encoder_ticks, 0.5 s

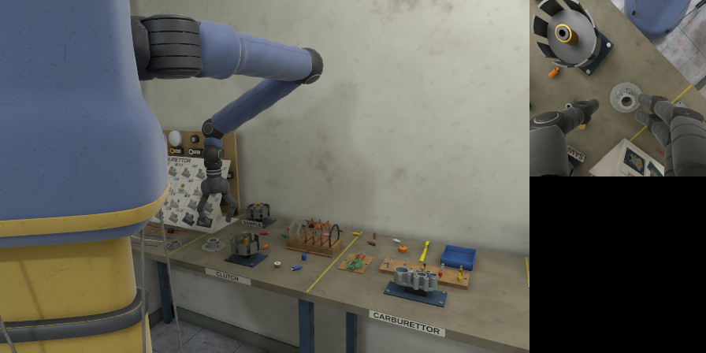R joints 89 47 -122 114 -60 -14 62, 617 -283 132, 1 0 -100, -2 100 0, 61, tips 0 -43 177, 15 41 178, -15 41 178. Torso joints 929. Base. Camera -862 -371 632, 97 -7 -22, -8 -100 -4
3059,2582,663,3345,1365,1884,2758,61,0,-43,177,15,41,178,-15,41,178,929,0,0,2048

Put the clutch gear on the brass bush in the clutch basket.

3057,2519,639,3289,1401,1906,2456,62,0,-43,177,15,41,178,-15,41,178,927,0,0,2048
